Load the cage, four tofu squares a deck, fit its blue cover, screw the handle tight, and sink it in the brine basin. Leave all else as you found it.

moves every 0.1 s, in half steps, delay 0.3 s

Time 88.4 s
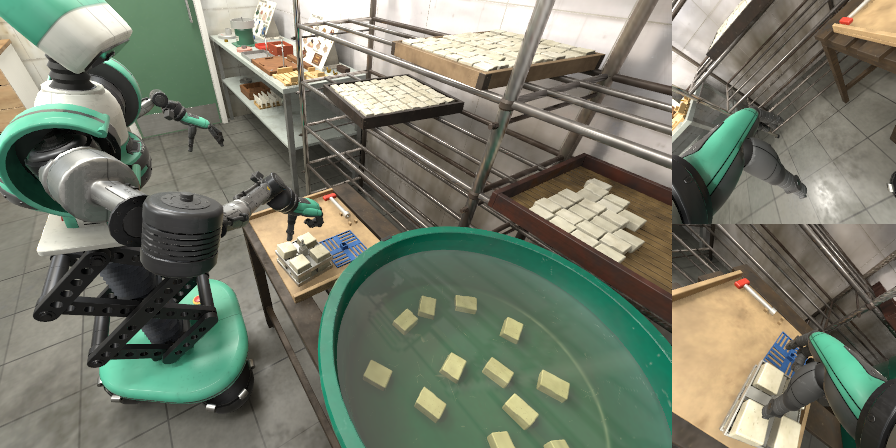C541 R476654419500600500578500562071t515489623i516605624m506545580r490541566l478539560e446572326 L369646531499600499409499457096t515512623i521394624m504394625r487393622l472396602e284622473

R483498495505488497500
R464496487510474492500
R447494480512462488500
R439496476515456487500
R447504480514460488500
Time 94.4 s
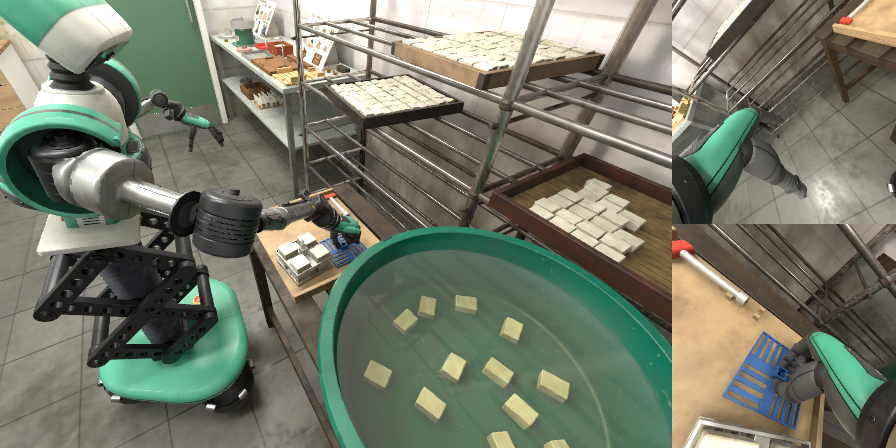C541 R504674424500600500586500551009t516529624i516563626m506543574r490540566l479539560e454582344 L369646531499600499409499457096t515512623i521394624m504394625r487393622l472396602e284622473

Rt501513496i502486495m500500497r500500497l500500497
Rt502518494i503483494l501500497
Rm500500497r500500497
R500498500m500500497r500500497l501501498
Rm500500497r500500497l501500498
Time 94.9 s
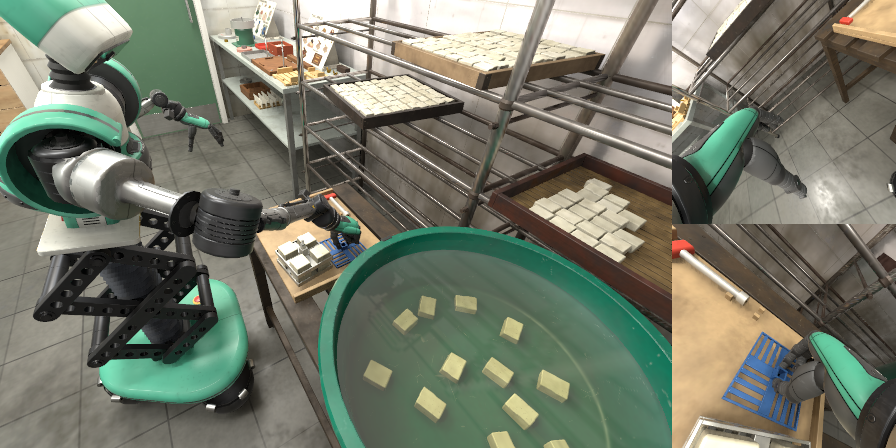C541 R504674424500600500586500551006t515530624i516560625m506544573r490540564l478539558e454582344 L369646531499600499409499457096t515512623i521394624m504394625r487393622l472396602e284622473

Rm500500497r500500497l500500498
Rm500500497r500500497l500500498
R500496500
R500482500m500500497r500501497l500501498
R500464500
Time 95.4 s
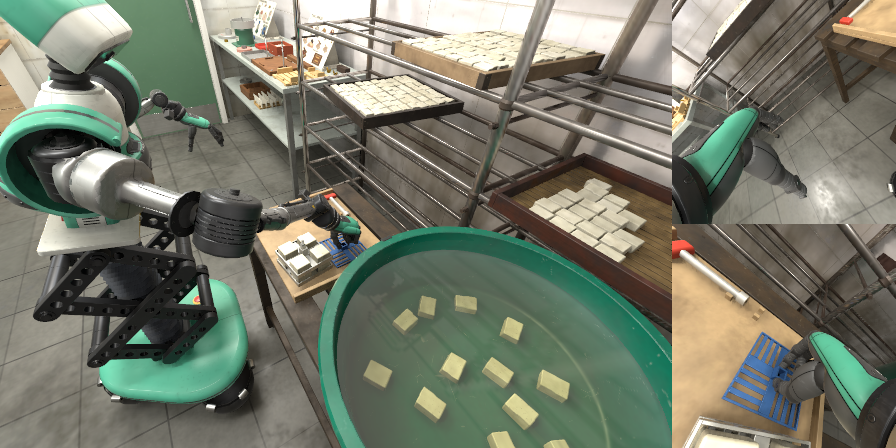C541 R504674424500600500586500551006t515531624i516560625m507544568r490540560l479540554e454582344 L369646531499600499409499457096t515512623i521394624m504394625r487393622l472396602e284622473

R500436500m500500497l500501498
R500412500m500501498r499501499
R499390496e491448470
R490388488e486448465
R469412461500494500500m500500499r500502499l500501500
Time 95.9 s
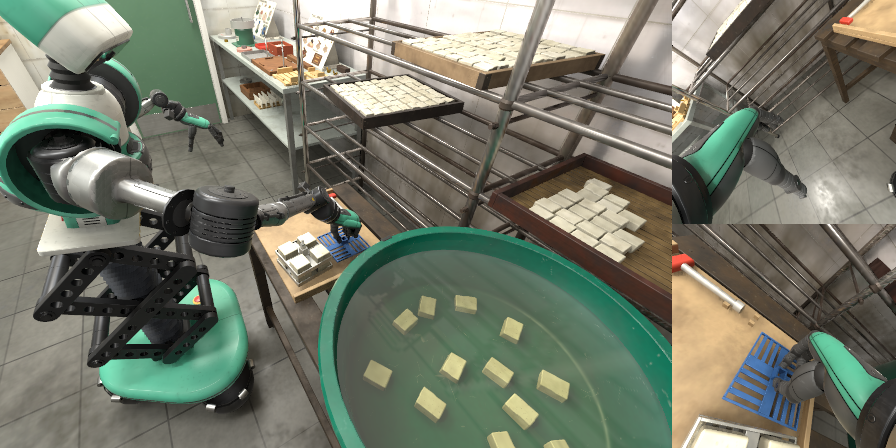C541 R504665424500600500586500551006t515531624i516560625m507544564r490541557l478541552e454580341 L369646531499600499409499457096t515512623i521394624m504394625r487393622l472396602e284622473

R445442435500490502500
R418474425500488502500
R404490435500488502500
R398500458498488502500
R404502478498490502500
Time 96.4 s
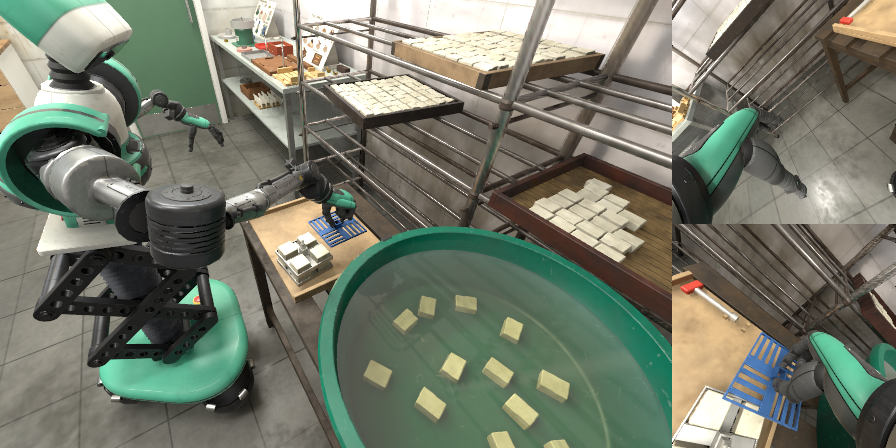C541 R497644415500600500584499554006t515531624i516560625m507545563r490543556l478542551e448570328 L369646531499600499409499458096t515512623i521394624m504394625r487393622l472396602e284622473

R428508492
R456512496500496502500
R480510498
hold
R500500500
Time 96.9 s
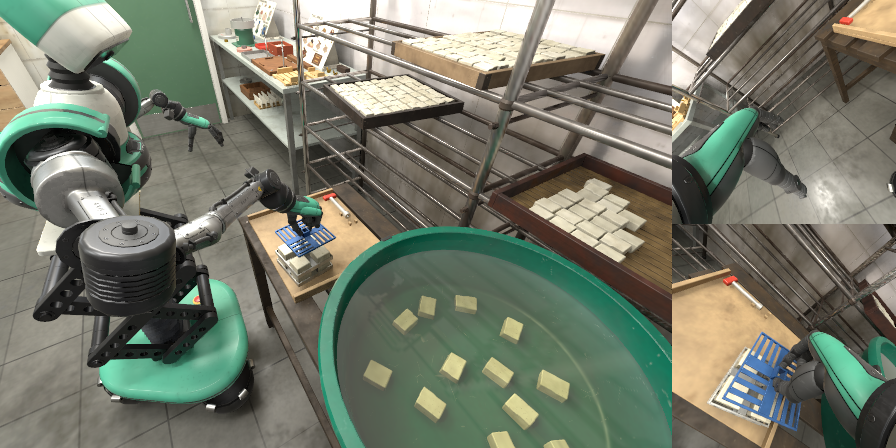C541 R476644407501600500580500560006t515531624i516560625m507545562r490543556l478542551e435572313 L369646531499600499410499457096t515512623i521394624m504394625r487393622l472396602e284622473

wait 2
R500502500
R500506500502500498500
R500510500
R500510500502502498500
R498512500502502498500
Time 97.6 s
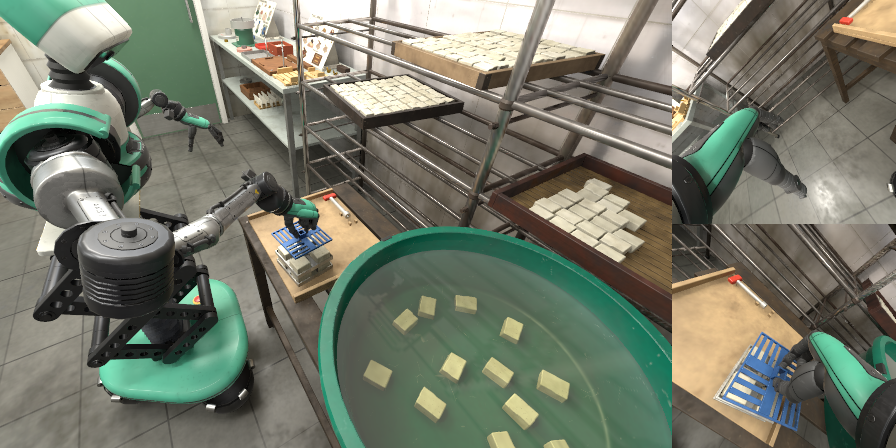C541 R474645407500600500579500561006t515531624i516560625m507545562r490543556l478542551e435573312 L369646531499600499409499457096t515512623i521394624m504394625r487393622l472396602e284622473

R498512500
R498512500500500498500e504496503
R500510500
R500510500
R500512500t503517495
